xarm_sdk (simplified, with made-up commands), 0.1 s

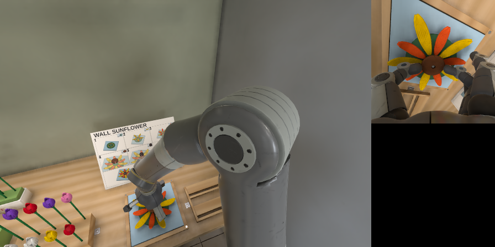R 376 247 48, 12 3 -99, 85 51 11, 48, tips 0 -37 159, 30 95 176, 0 34 161, -30 95 176. Base. Camera 26 146 751, 80 -10 -60, -13 -99 0
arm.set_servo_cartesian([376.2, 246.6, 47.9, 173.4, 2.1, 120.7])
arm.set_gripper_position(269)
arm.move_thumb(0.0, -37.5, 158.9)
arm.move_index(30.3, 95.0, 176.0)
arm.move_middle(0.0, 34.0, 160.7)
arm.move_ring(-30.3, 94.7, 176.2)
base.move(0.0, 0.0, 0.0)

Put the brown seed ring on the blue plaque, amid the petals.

arm.set_servo_cartesian([376.9, 247.1, 50.8, 172.1, 7.3, 120.5])
arm.set_gripper_position(182)
arm.move_thumb(0.0, -31.3, 157.3)
arm.move_index(30.3, 95.4, 175.8)
arm.move_middle(0.0, 22.9, 156.7)
arm.move_ring(-30.3, 94.8, 176.1)
base.move(-0.1, 0.0, 0.0)
